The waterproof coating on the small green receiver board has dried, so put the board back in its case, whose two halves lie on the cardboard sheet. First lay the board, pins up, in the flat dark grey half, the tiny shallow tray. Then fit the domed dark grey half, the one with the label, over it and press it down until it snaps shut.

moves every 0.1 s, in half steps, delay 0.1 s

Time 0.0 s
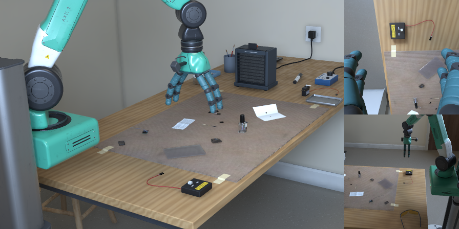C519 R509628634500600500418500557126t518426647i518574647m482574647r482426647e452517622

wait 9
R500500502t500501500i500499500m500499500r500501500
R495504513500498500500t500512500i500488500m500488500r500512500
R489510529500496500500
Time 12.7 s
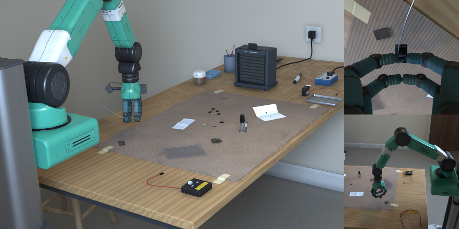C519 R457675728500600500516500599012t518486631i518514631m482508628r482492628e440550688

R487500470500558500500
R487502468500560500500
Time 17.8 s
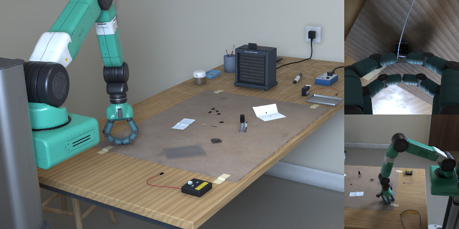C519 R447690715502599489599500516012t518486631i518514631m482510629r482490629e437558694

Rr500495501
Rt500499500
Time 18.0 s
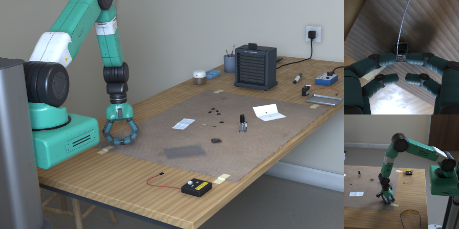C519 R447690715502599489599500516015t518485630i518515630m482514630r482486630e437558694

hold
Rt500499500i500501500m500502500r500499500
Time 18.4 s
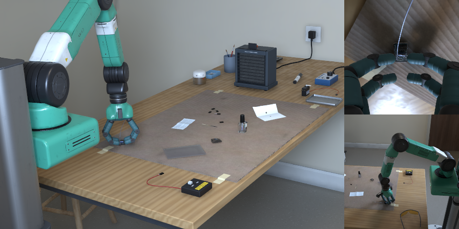C519 R447690715502599489599500516017t518483631i518517630m482517631r482484631e437558694

R500486500
R500478500t500495500i500505500m500505500r500495500
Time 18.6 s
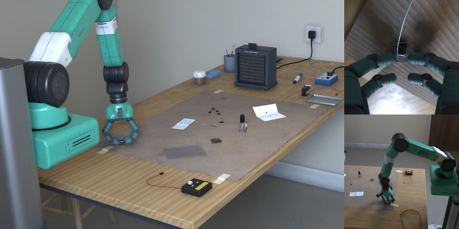C519 R447689715502599489599500516022t518481631i518519630m482519631r482481631e437557694

R500472500t500495500i500505500m500505500r500495500
R500470500m500504500r500496500
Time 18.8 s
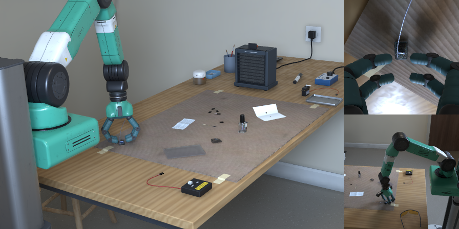C519 R447687715502599489599500516028t518478631i518522630m482522631r482478631e436555693

R500478500i500503500
hold
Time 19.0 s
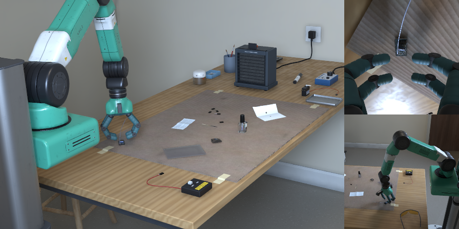C519 R447684715502599489599500516033t518475631i518524630m482524631r482476631e436553692

hold
hold
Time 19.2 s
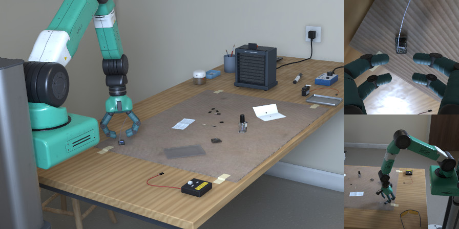C519 R447683715502599489599500516034t518475631i518525630m482525631r482475631e436552691

R504482500500498500500
R510464501500494500500
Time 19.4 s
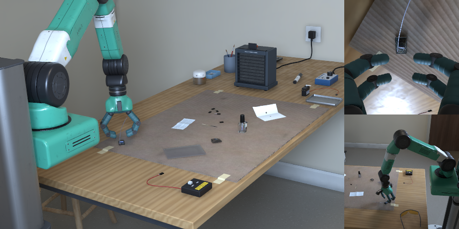C519 R448682715502599489599500516034t518475631i518525630m482525631r482475631e436552691

R526442501502486500500
R542436498502476500500
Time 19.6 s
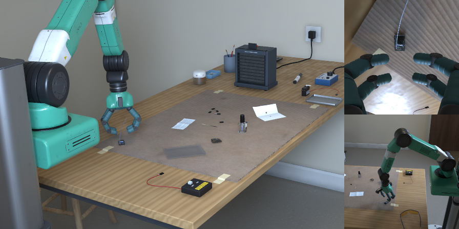C519 R450677715502599489598500520034t518475631i518525630m482525631r482475631e436548688

R570442499502460500500
R590458502502446500500
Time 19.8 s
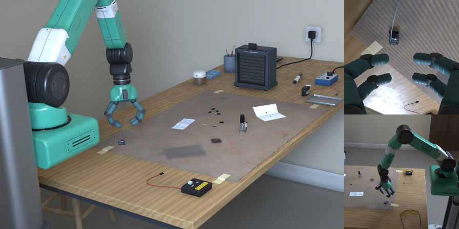C519 R456671715503600491595500532034t518475631i518525630m482525631r482475631e439544684

R606476503504436502500
R610490502504432502500
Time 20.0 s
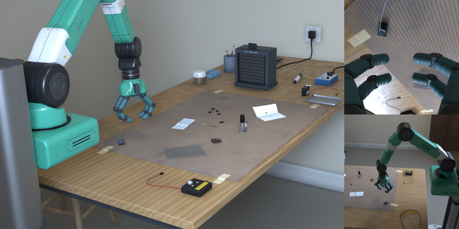C519 R463668715504600492589500546034t518475631i518525630m482525631r482475631e441543683

R613498500504432502500
R613500500502432502500
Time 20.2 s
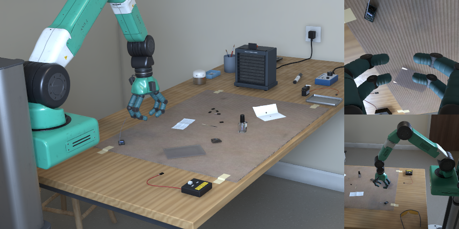C519 R478667716505600495571500570034t518475631i518525630m482525631r482475631e450545679

R610500502502430502500
R610502502504430502500
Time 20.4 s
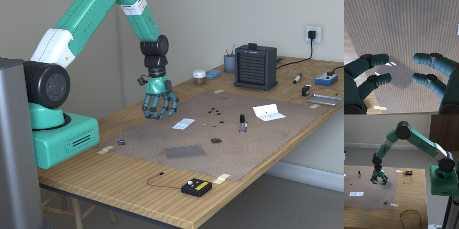C519 R486667716504600496558501581034t518475631i518525630m482525631r482475631e453547678

R610500502504430504500
R613502500502430504500
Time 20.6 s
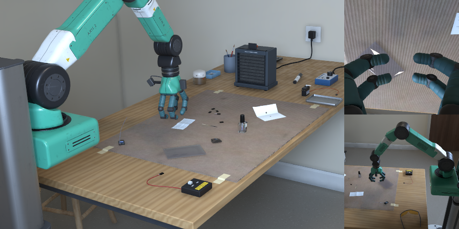C519 R500667716503600499531500595034t518475631i518525630m482525631r482475631e463552676

R612506502500432502500
R610514502500434502500
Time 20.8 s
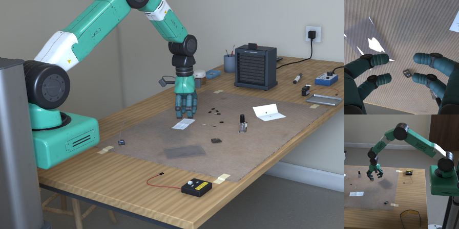C519 R511668716502600500508500600034t518475631i518525630m482525631r482475631e469557674

R602530503500440504500
R588550501500450502500
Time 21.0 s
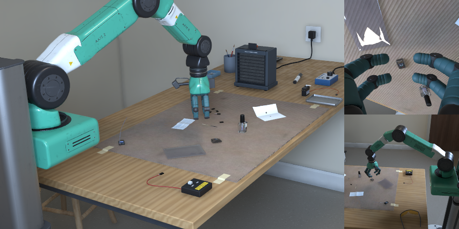C519 R519669716501600500491500600034t518475631i518525630m482525631r482475631e472561674

R566564501500466502500
R544568501502480500500
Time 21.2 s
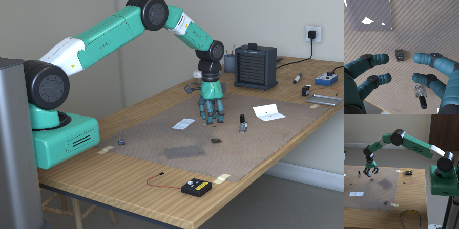C519 R529676716500600499474500596034t518475631i518525630m482525631r482475631e480575674

R526558501502490498500
R516544502
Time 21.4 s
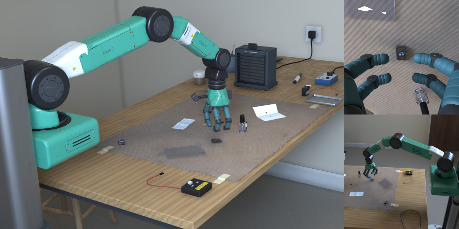C519 R532683716499600500470500595034t518475631i518525630m482525631r482475631e482582674

R508524501500498498500
hold
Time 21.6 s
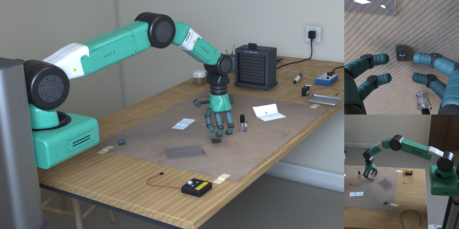C519 R532685716500600500469500595034t518475631i518525630m482525631r482475631e482584674

hold
hold
R502502502
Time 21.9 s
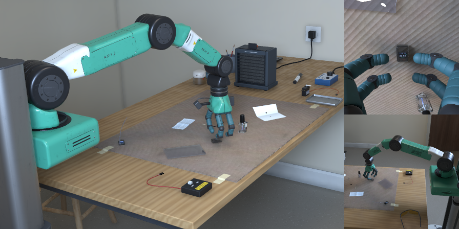C519 R533686716500600500469500595034t518475631i518525630m482525631r482475631e483585674

R504506502500502500500
R508508505
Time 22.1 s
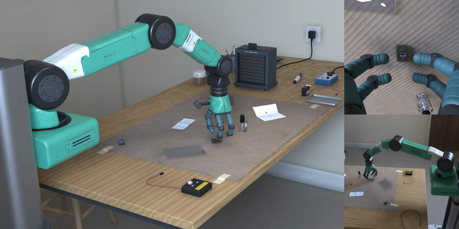C519 R533686717500600500469500595034t518475631i518525630m482525631r482475631e483586675

R506508505
R504508502
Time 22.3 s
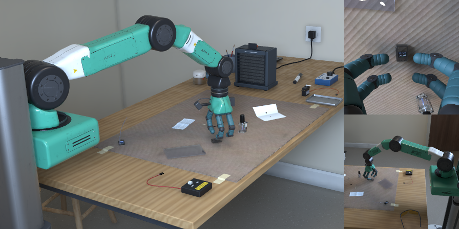C519 R534687717500600500470500595034t518475631i518525630m482525631r482475631e483587675

R500510500
R500510500
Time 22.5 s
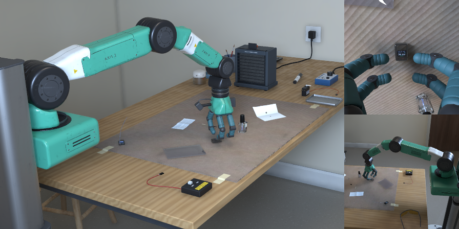C519 R534688717500600500470500595034t518475631i518525630m482525631r482475631e483588675

R500510500
R500510500
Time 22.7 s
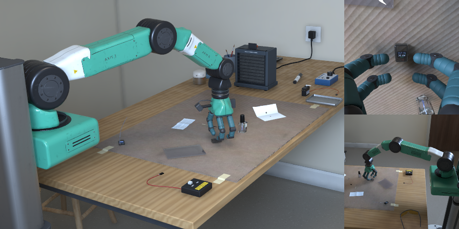C519 R534689717500600500470500595034t518475631i518525630m482525631r482475631e483589675

R500510500
R502510500
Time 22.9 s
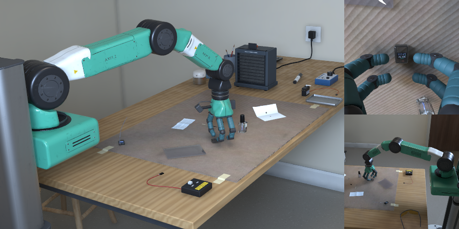C519 R534690717500600500470500595034t518475631i518525630m482525631r482475631e483590675

R500510500
R500508500
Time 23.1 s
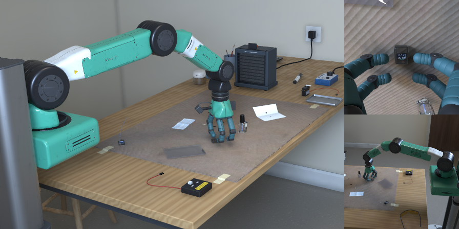C519 R534691717500600500470500595034t518475631i518525630m482525631r482475631e483591675

R500506500
R500506500
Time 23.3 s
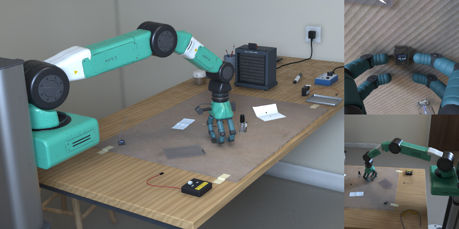C519 R534691717500600500470500595034t518475631i518525630m482525631r482475631e483591675

R500506500
R500506500
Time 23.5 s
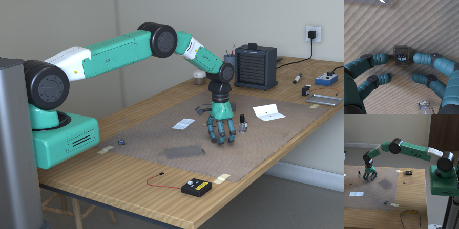C519 R534692717500600500470500595034t518475631i518525630m482525631r482475631e483591675

R500500500
hold
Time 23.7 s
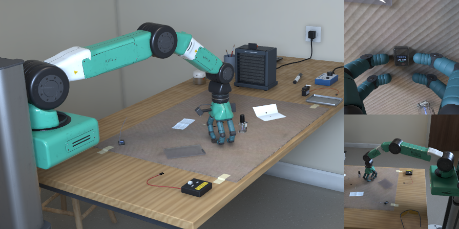C519 R534692717500600500470500595034t518475630i518525630m482525630r482475630e483592675

hold
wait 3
Rt500511500i500491500m500491500r500509500
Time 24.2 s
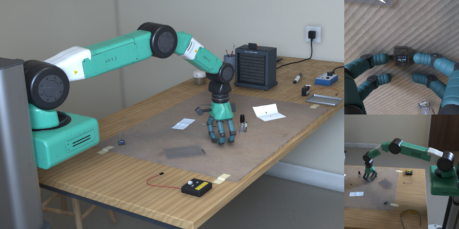C519 R534692717500600500470500595034t518475631i518525630m482525630r482475631e483591675

Rt500512500i500488500m500488500r500512500
Rt500501500i500499500m500499500r500501500
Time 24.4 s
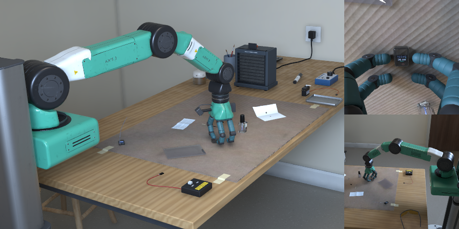C519 R534692717500600500470500595025t518480631i518521630m482521631r482479631e483591675

Rt500500499i500498498m500498498r500502498
Rt500501498i500498498m500499498r500502498
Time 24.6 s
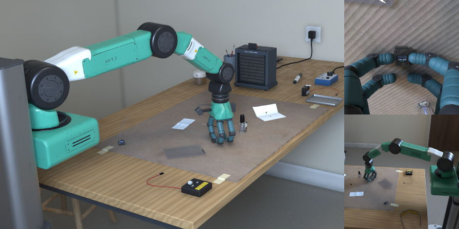C519 R534692717500600500470500595022t518481631i518519630m482519630r482481630e483591675

Ri500496498m500496498r500504498
R500498500t500503499i500496499r500503499
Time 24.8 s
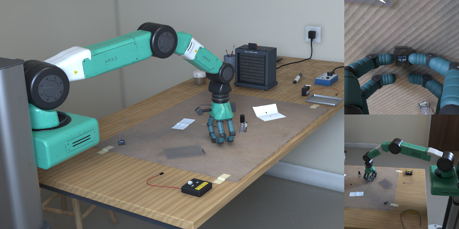C519 R534692717500600500470500595019t518483630i518518629m482516629r482484629e483591675

R500492500m500497499r500503499
R500484500t500503500m500498500
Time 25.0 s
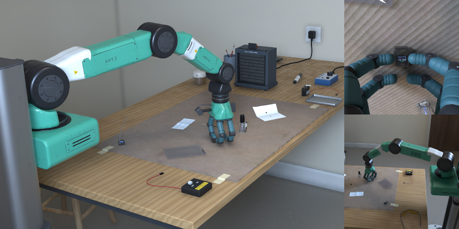C519 R534692717500600500470500595018t518483630i518517629m482515628r482485629e483591675

R500478500i500496499m500498500
R500474500t500504499i500495499
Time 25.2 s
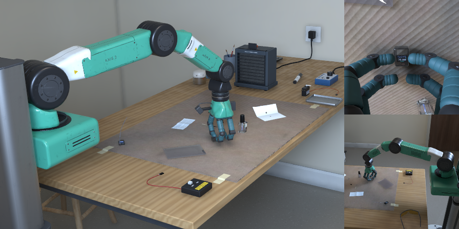C519 R534690717500600500470500595018t518484630i518517629m482514628r482487628e483589675

R500470500m500498500r500502500
R500472500
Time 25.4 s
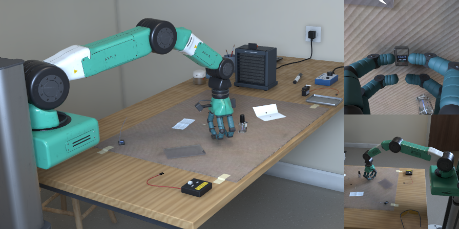C519 R534687717500600500470500595017t518484630i518517630m482513628r482487628e483588675

hold
hold
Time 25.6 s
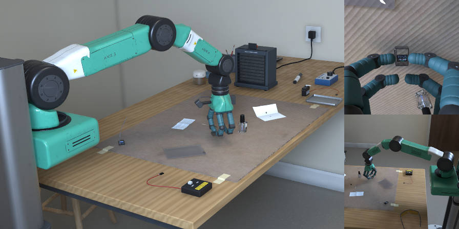C519 R534685717500600500470500595017t518484631i518517630m482512628r482488628e483586675

hold
R500500500
R500498500
R498486502500502500500
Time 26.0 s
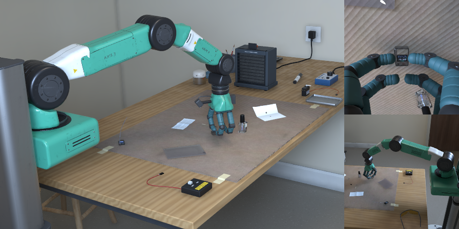C519 R534685717500600500470500595017t518484631i518517630m482512628r482488628e483586675

R494468501500504500500
R483444504500510500500
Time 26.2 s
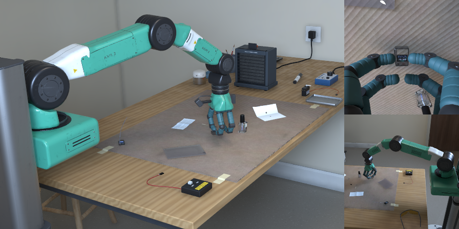C519 R534683717500600500470500595017t518484631i518517630m482512628r482488628e482583674

R471426509500518498500
R448424517500534496500
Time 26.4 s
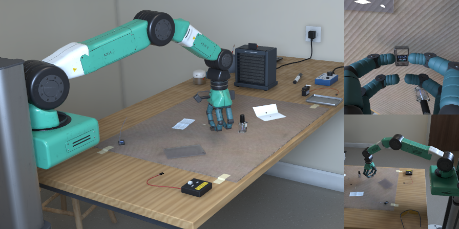C519 R532677718500600500474500597017t518484631i518517630m482512628r482488628e480576674

R423436524501550492500
R406458528499564490500
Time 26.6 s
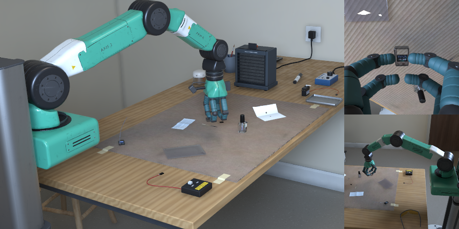C519 R526669719502600500487500599017t518484631i518517630m482512628r482489628e475567675

R398476533499570490500
R396492533497574490500
